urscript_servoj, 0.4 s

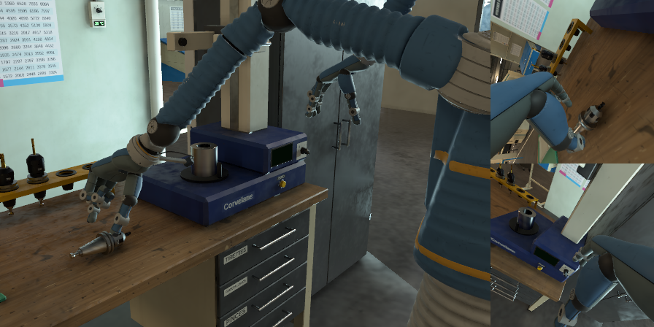R joints 156 -5 4 126 10 9 -3, 618 -213 307, 0 0 -100, 100 0 0, 154, tips 26 -17 196, 37 167 199, 7 168 200, -22 168 194. L joints 109 0 -24 76 -5 6 -4, 850 566 98, 0 47 -88, -100 1 0, 59, tips 27 -17 198, 27 -133 200, 11 -70 120, -19 -65 106. Torso joints 340. Camera -203 1181 636, 63 -71 -31, -75 -66 1
servoj([2.7142, -0.0881, 0.0744, 2.2074, 0.1677, 0.1490, -0.0531]) # right
rq_move(0) # right
set_thumb([0.026, -0.017, 0.196]) # right
set_index([0.037, 0.167, 0.199]) # right
set_middle([0.007, 0.168, 0.200]) # right
set_ring([-0.022, 0.168, 0.194]) # right
servoj([1.8999, -0.0028, -0.4167, 1.3220, -0.0902, 0.1079, -0.0711]) # left
rq_move(157) # left
set_thumb([0.027, -0.017, 0.198]) # left
set_index([0.027, -0.133, 0.200]) # left
set_middle([0.011, -0.070, 0.120]) # left
set_ring([-0.019, -0.065, 0.106]) # left
set_torso([0.340])

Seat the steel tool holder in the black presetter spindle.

servoj([1.8063, -0.0097, -0.4385, 1.2670, -0.0593, 0.1377, -0.0524]) # left
rq_move(174) # left
set_thumb([0.027, -0.022, 0.198]) # left
set_index([0.027, -0.124, 0.200]) # left
set_ring([-0.019, -0.065, 0.107]) # left
